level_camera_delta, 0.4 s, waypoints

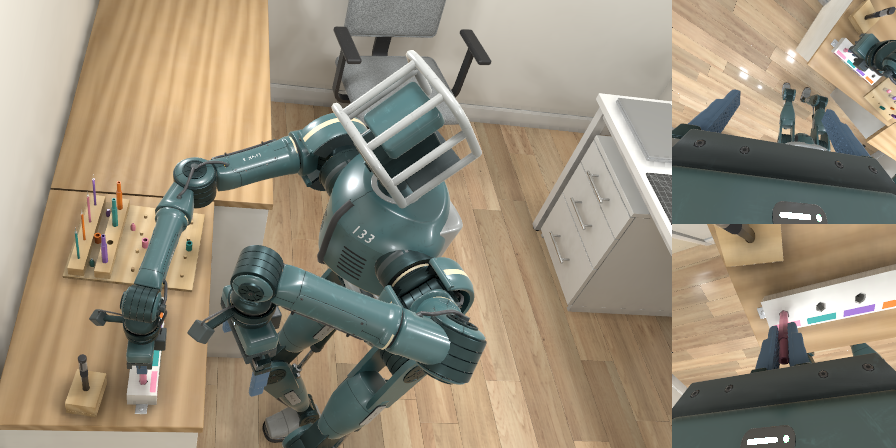R -146 1320 783, 0 100 0, -8 0 100, 12. L 39 978 612, 0 100 0, -42 0 91, 110. Base. Camera 1428, 14 72 68, 98 -19 0

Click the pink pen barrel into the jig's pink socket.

R500527500500500500488 L500500500 B500500500
